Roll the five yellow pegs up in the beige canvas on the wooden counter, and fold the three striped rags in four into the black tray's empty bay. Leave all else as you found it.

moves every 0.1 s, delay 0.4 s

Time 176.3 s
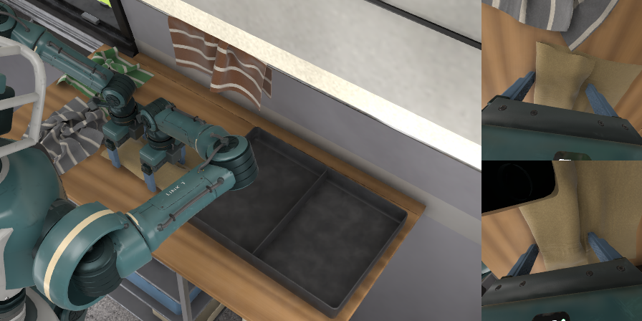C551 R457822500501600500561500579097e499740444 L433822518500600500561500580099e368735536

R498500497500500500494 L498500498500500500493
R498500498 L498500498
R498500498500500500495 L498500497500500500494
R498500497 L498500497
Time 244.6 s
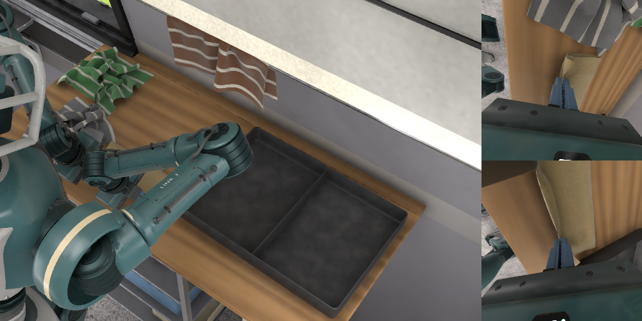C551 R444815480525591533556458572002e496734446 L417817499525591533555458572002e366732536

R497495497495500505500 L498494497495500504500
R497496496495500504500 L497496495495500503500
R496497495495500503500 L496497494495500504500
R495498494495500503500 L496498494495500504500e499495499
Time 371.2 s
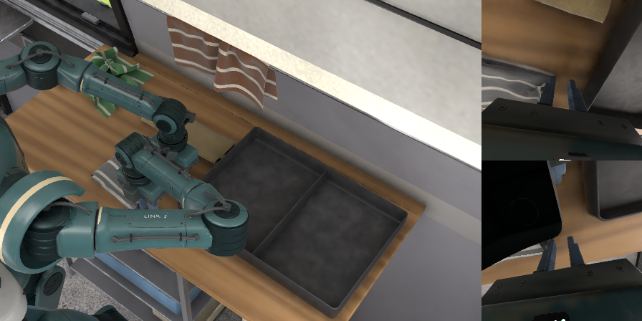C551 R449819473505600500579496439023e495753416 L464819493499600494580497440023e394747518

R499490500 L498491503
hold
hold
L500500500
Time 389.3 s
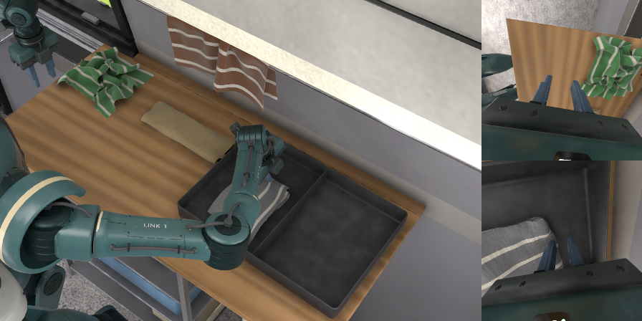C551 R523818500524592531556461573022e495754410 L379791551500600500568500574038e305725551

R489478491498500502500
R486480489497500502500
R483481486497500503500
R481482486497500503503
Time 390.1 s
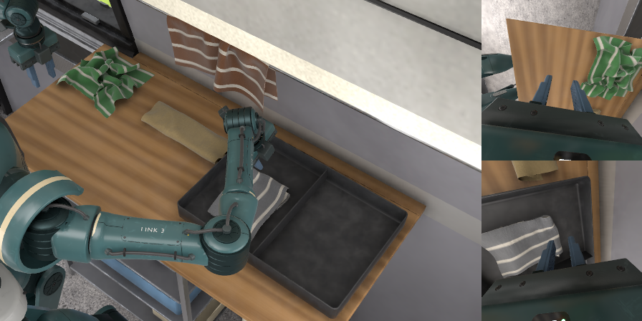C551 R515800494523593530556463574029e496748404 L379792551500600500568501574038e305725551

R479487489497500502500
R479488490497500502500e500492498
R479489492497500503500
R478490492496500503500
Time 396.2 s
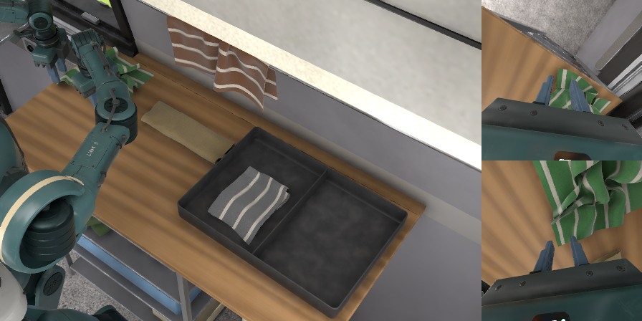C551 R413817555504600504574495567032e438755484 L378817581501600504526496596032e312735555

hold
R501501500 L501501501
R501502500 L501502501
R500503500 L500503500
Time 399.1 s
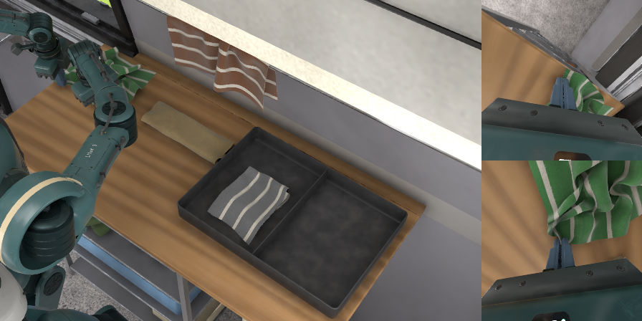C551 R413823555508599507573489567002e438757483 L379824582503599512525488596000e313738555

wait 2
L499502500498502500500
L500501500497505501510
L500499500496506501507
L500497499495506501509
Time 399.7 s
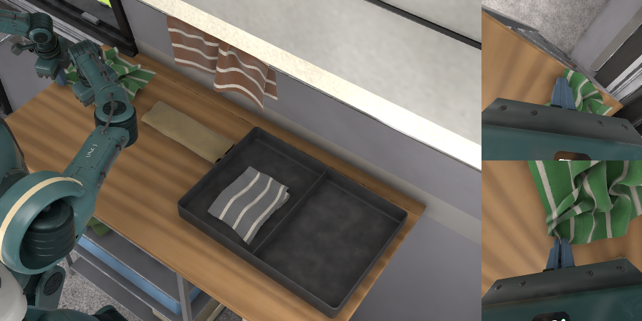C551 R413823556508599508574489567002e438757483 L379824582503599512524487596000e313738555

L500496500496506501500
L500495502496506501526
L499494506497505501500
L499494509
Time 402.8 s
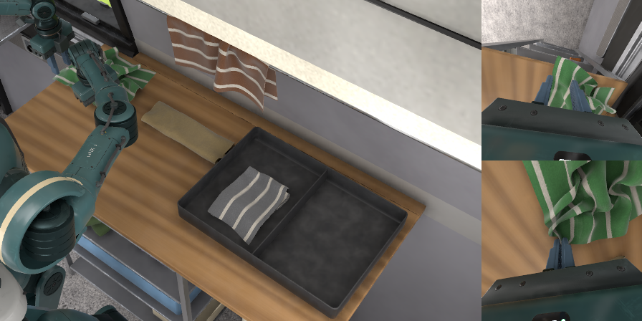C551 R413823556508599508574489567002e438757483 L379815588502600502558498582034e314737555

L499512500
L500511500
L500509501
L501505501
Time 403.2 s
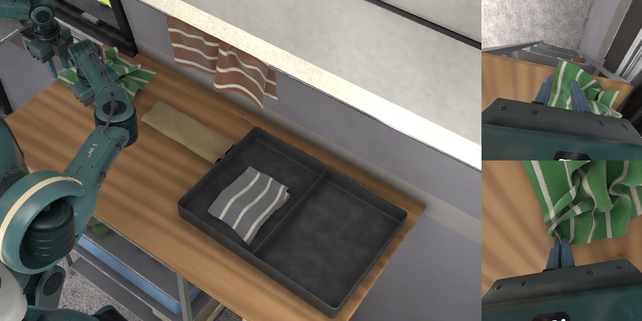C551 R413823556508599508574489567002e438757483 L377818587501600502560498580034e313737555

hold
hold
hold
hold
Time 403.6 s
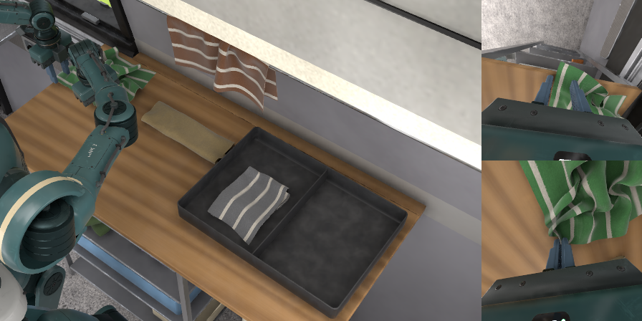C551 R413823556508599508574489567002e438757483 L377823587501600502561498579034e314739555

L500502500
L500503500
L500504500
L500504501
L500504501
L500504501
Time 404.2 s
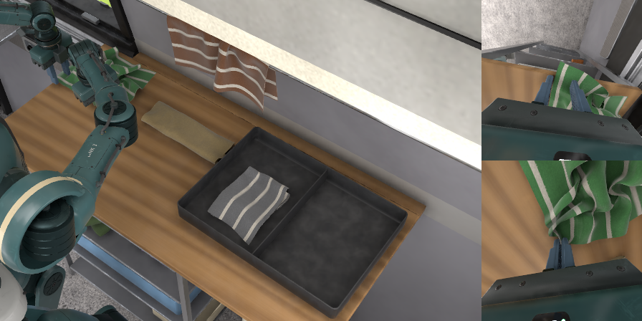C551 R413823556508599508574489567002e438757483 L377823587501600502561498579034e314739555

hold
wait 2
L500504501500500500493
hold
L501504501501500500487
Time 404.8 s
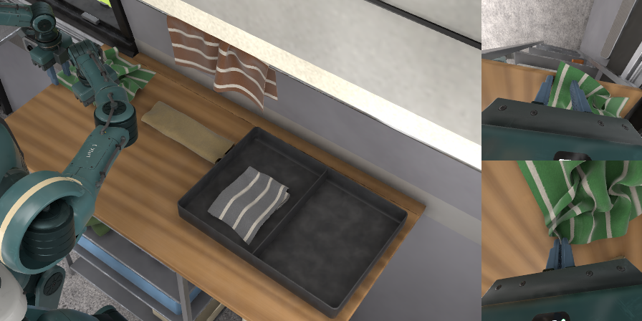C551 R413823556508599508574489567002e438757483 L377824587501600502561498579034e315740555

L500504501
L500504500500500499490
L500504501501500499490
L499504500501500500495
L499504500500500500500
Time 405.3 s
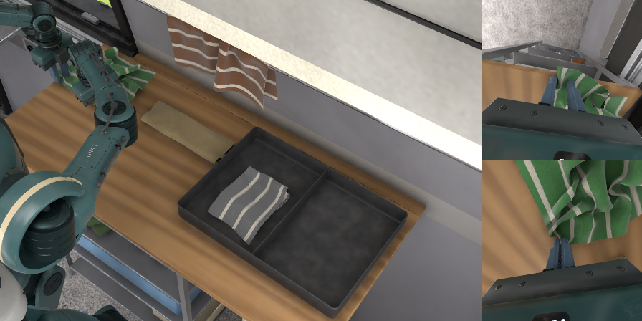C551 R413823556508599508574489567002e438757483 L377824587502600503561497579021e315740555

hold
hold
L500504501
hold
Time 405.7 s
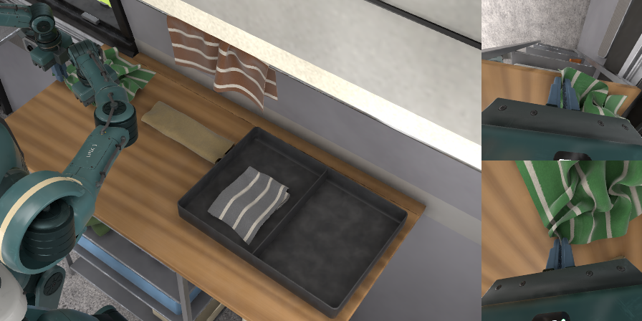C551 R413823556508599508574489567002e438757483 L378824587503600505561495579006e314740555

hold
hold
hold
hold
hold
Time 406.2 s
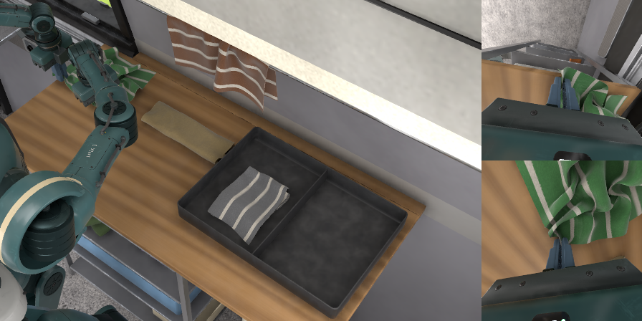C551 R413823556508599508574489567002e438757483 L378824587503600504561495579006e314740555

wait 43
L500501501
hold
L501501501500500500495
hold
hold
hold
L500501500
hold
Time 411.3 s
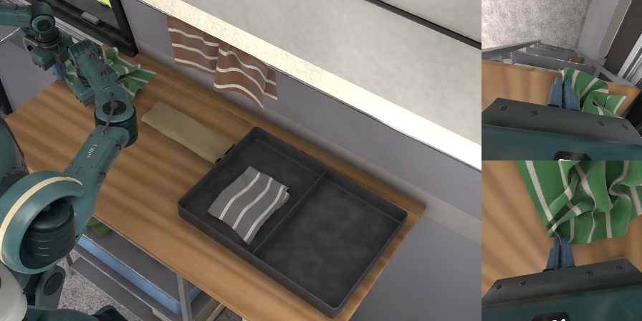C551 R413823556508599508574489567002e438757483 L378824587503600504561495579003e314740555

hold
hold
L500500500
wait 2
L501501501
hold
L500501501500500500510
L500501500500500500504
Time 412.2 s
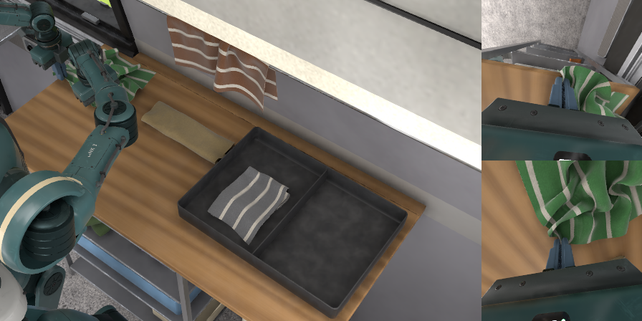C551 R413823556508599508574489567002e438757483 L378823587503600504561495579002e314740555

L500501500500500500495
hold
hold
hold
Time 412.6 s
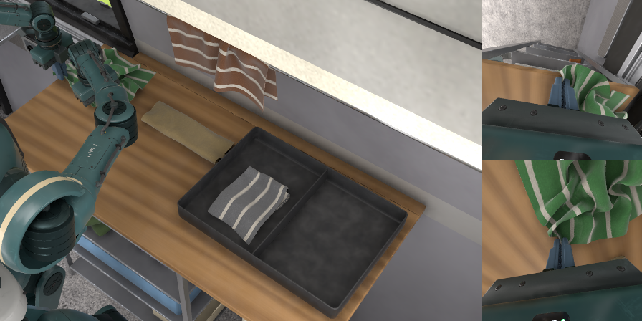C551 R413823556508599508574489567002e438757483 L378824588503600504561495579008e314740555

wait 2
R501496497499499500500 L498496497
R501489494498498502500 L496490493499500501500
R500482491498498503500 L495484491498499501500
R499478489497497503500 L495479490498499502500
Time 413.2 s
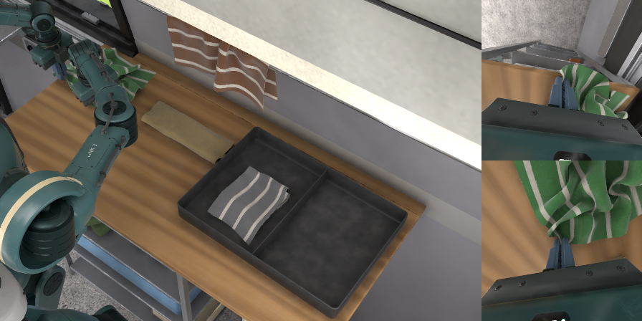C551 R413823556508599508574489567002e438757483 L378824588503600504561495579002e314740555

R498476487496497503500 L495475488498500502500
R498474485496497504500 L494473487498500501500
R499472483497497503500 L493471485498500501500
R499470482498497502500 L493470483e486486494
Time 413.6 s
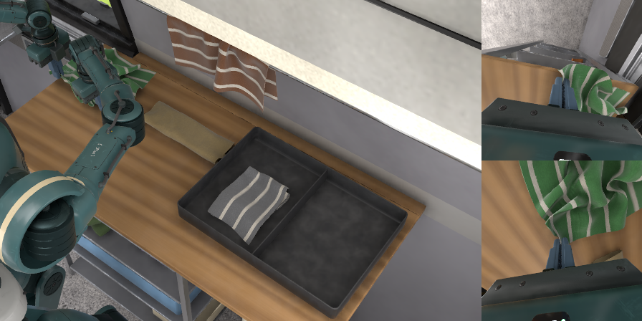C551 R413818553506600506572492569002e442755483 L376820585502600503561496580002e311738555

R498468481499497501500e517482494 L492468481
R497466479499497500500 L491466480
R496465477499497500500 L490465478
R496464476499497501500 L490465476
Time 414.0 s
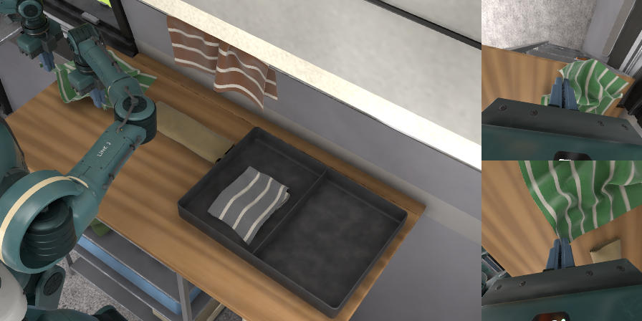C551 R412805546501600501569499573002e449750481 L373806579500600500561500580002e306734553

R497464475499497501500 L490465475
R498464474500497500500 L491464474
R499465473500497500500 L493465474
R501465472499497500500e513473488 L494466474e492489493
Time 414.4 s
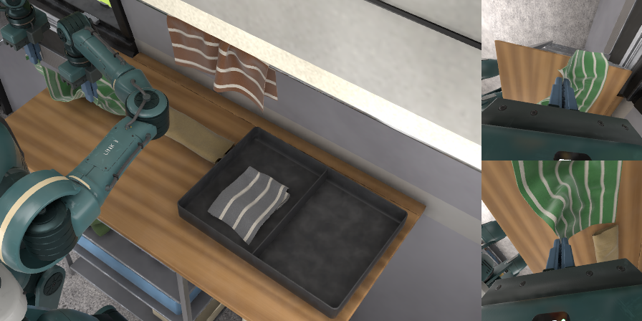C551 R411790536501600500565499576002e456743478 L369791569500600500561500580002e298729550

R503464471e513467485 L497465474499500501500
R506463469498499501500e514466481 L500464473498500501500
R509464467e516468477 L503465472498500501500
R512467467498500501500e516469474 L507468471498500501500
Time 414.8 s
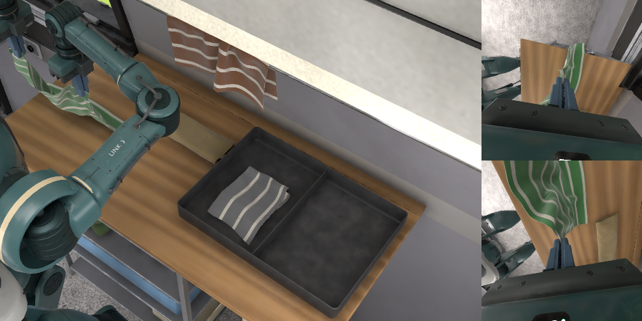C551 R410776526500600501562499578002e462736473 L366777560500600501561499580002e292726546

R514474467498500501500e517474471 L510475470498500501500
R516483468498500501500e518485472 L511483471
R518491469 L513491472499500501500
R519497471499500501500 L516498472499500501500
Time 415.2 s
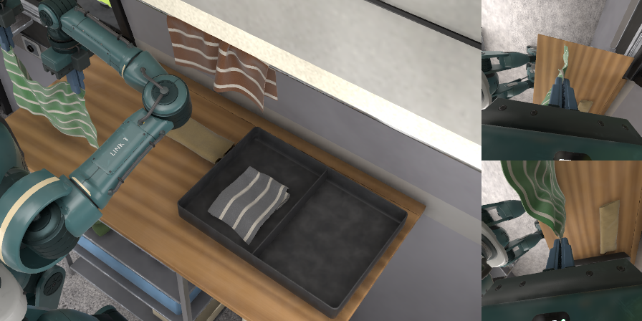C551 R413759510500600499561501580002e469722465 L366760546499600499561502580002e292719544

R520500472 L518501472
R521500472 L519500473499500500500
R521500473499500500500 L519500473e523484499
R521500475e514499469 L520501475499500500500
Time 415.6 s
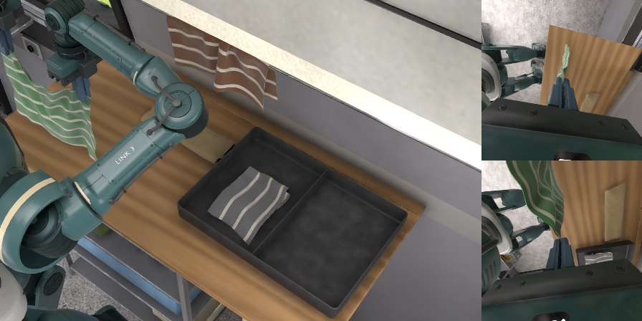C551 R420752496499600498561503579002e477714453 L371753533497600498561504580002e298712544

R520500477e511494467 L519500477
R518500480499500500500e509497470 L518500479499500500500
R516500482 L517500481
R515500486 L514500485
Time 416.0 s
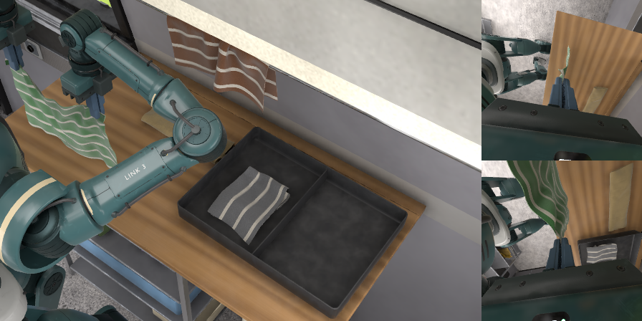C551 R429752484498600497561504579002e485717441 L379753521497600497560504580002e308706545

R509500492 L508500491
hold
hold
hold
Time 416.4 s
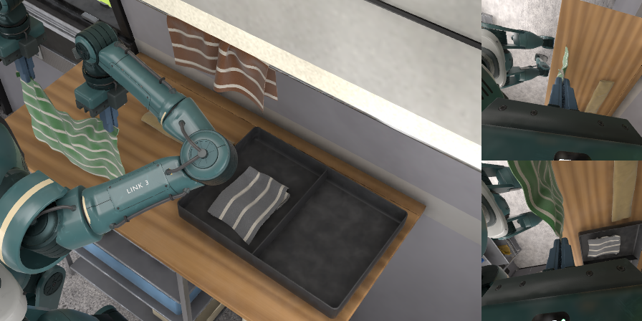C551 R437752476498600496561504579002e489717428 L387753513496600496560505579002e319701544

hold
hold
hold
hold
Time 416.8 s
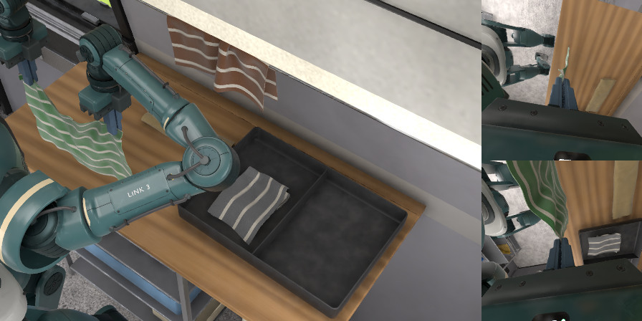C551 R439752474498600496561505579002e490718425 L388753511497600496560505579002e321700543

hold
hold
hold
hold
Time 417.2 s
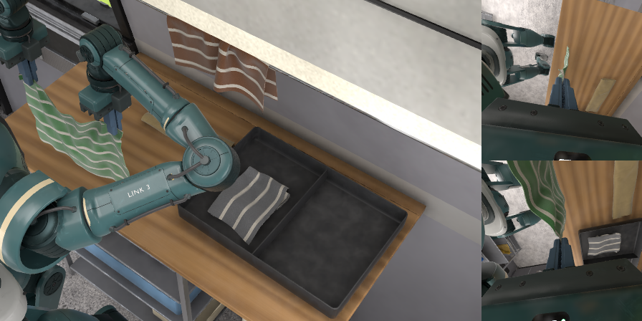C551 R439752474498600496561505579002e490718425 L388754511497600496560505579002e321700543

hold
hold
hold
hold
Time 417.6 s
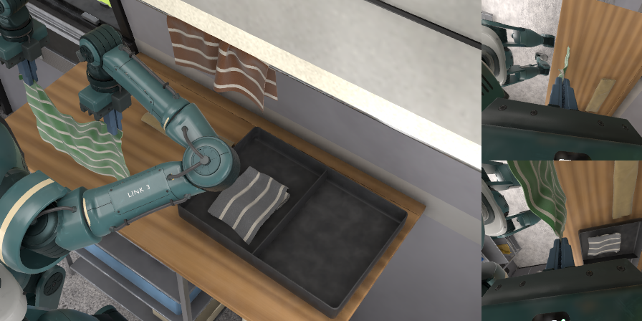C551 R439752474498600496561505579002e490718425 L388754511497600496560505579002e321700543

hold
hold
hold
hold
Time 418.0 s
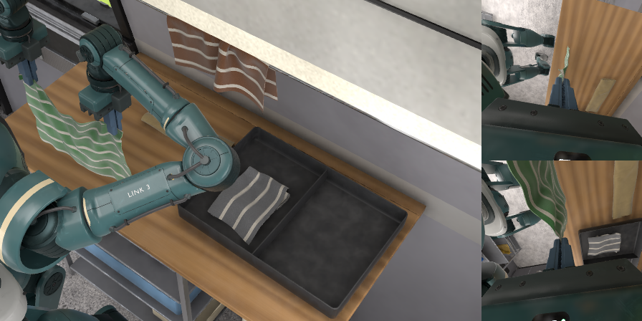C551 R439752474498600496561505579002e490718425 L388754511497600496560505579002e321700543

hold
hold
hold
hold
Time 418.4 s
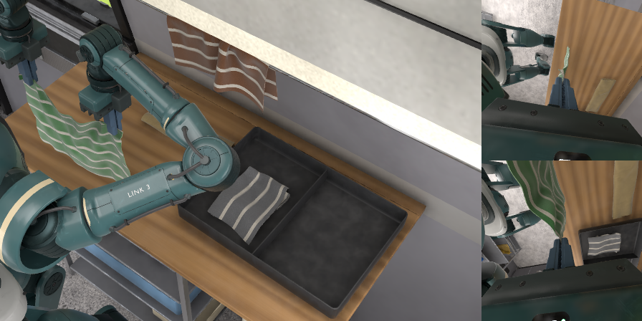C551 R439752474498600496561505579002e490718425 L388754511497600496560505579002e321700543

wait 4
R499503493500500501500 L496503497
R497507487 L491507495
R498509487 L490510494
R499511490 L493513497
R502515496 L498516501
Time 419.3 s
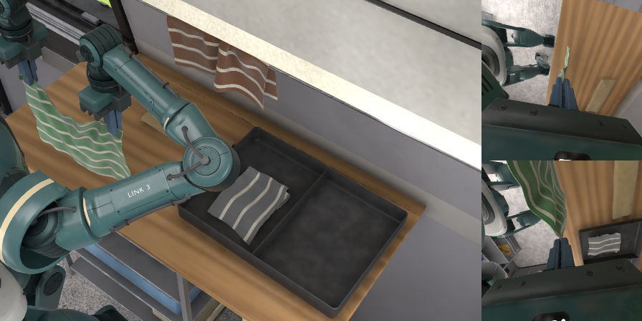C551 R439752474498600496561505579002e490718425 L388754511497600496560505579002e321700543

R504518502 L502518505500500500500e501504503
R507518508501500500500 L505517509501500499500
R509516512502499499500 L508516512502500498500
R512514515502499498500 L511514515502500498500
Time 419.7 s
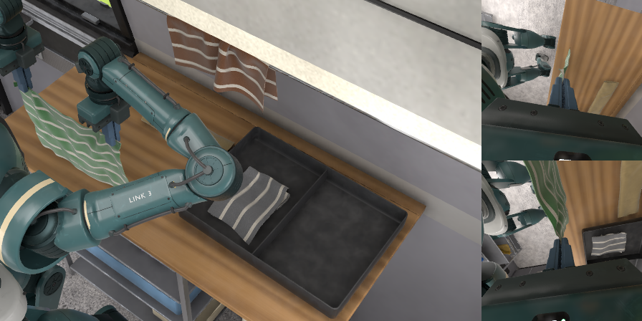C551 R438756469497600496561505579002e492720421 L385758509497600496560505579002e319702544

R514512518502500498500 L513511518502500499500
R515510520502500498500 L515510519503500499500
R516510520503500498500e499503505 L516510520503500498500
R516511520503500498500e500503503 L515510521503500498500
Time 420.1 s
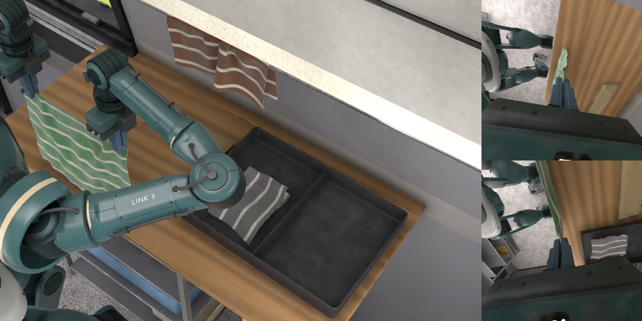C551 R441764472497600497561504580002e493724421 L387765513498600497561503580002e320704546

R516511520503500498500 L514511520503500497500
R515512520504500497500 L514512519503500497500
R514513519504500496500 L514512518504500497500e506502502
R513513517504500496500 L513512517505500497500
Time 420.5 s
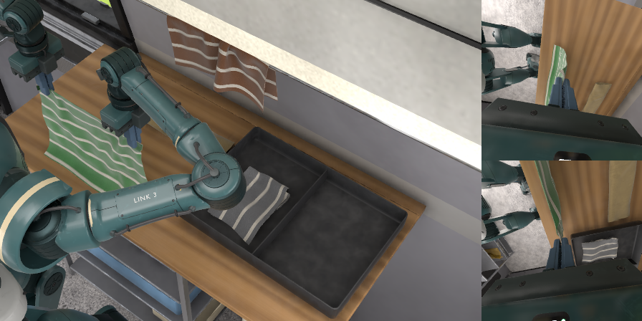C551 R447769480500600500560500580002e493727423 L393770521500600501561499580002e324707548

R512512516505500497500 L512512516505500497500
R512512516505500497500 L511512515504500497500
R512512515504500497500 L511512514503500497500
R510511513503500497500 L510511513503500497500
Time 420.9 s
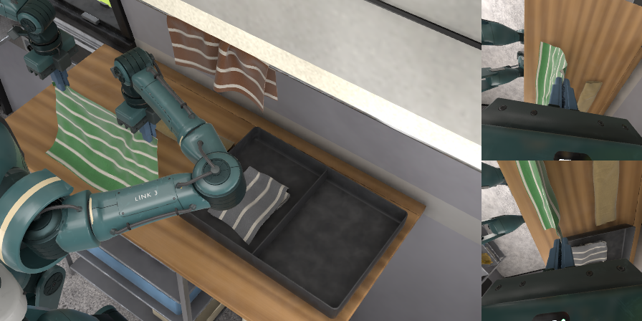C551 R454774489504600505560493579002e494729425 L399775529504600505560493579002e326709549

R509510512503500498500 L509510512504500497500
R508510510503500498500 L508509510503500498500
R507508509503500498500 L506507508502500498500
R504504505 L503504505
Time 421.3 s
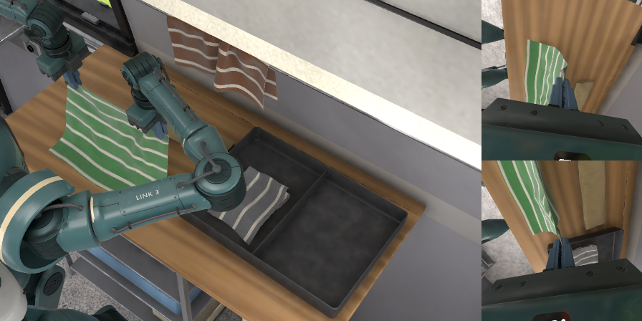C551 R459779496509599511560486579002e494732426 L404781536508599511560486579002e329712550

L501501502501500499500
hold
hold
hold
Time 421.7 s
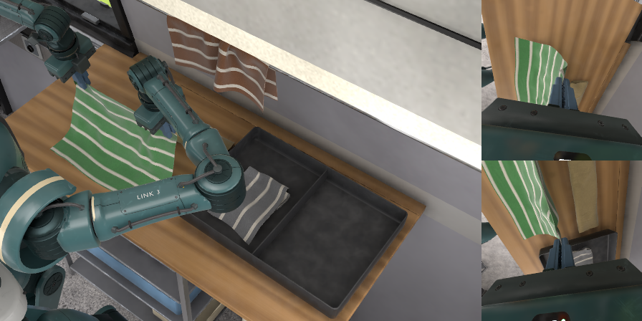C551 R463783501512598516560481578002e494734427 L408785540512598515560481578002e331714551

hold
hold
L500499499
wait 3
R500506501 L500506501
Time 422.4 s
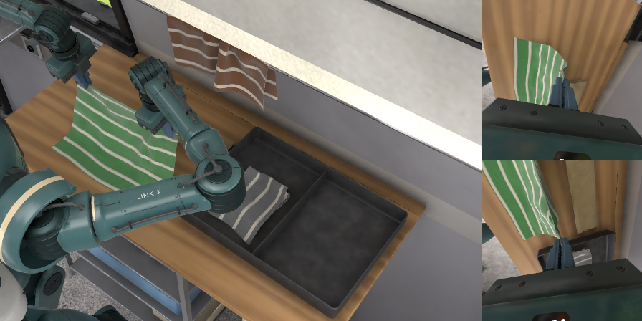C551 R463784501512598516560480578002e494735427 L408785541512598516559480578002e331714551

R501511502 L500511502499500501500e503502500
R501514502499500501500 L500514502
R501515501498500501500e499503504 L500515502499500501500
R500516500498500501500 L499517500498500501500
R499517499498500502500 L498517499498500502500
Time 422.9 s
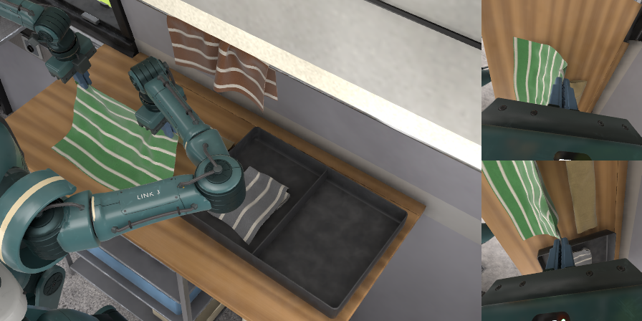C551 R463785501512598516560480578002e494735427 L408786541512598516559480578002e331714551

R496518495498500502500 L496517496498500502500
R493517492497500502500 L494517493497500502500
R490516488496500503500 L491517490496500503500
R489516485496500503500 L489517487496500503500
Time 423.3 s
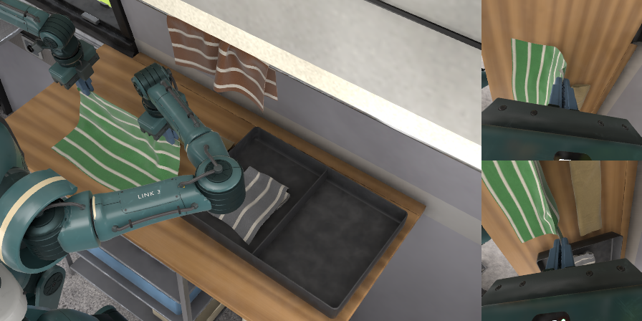C551 R463791502510599514560483578002e494737429 L408792541511598514560483578002e333717552

R489518484496500503500 L489517486496500503500
R489518485497500503500 L489517487496500503500
R490517487497500503500 L489517488496500503500
R490517487496499502500 L490517488497500502500e501505501
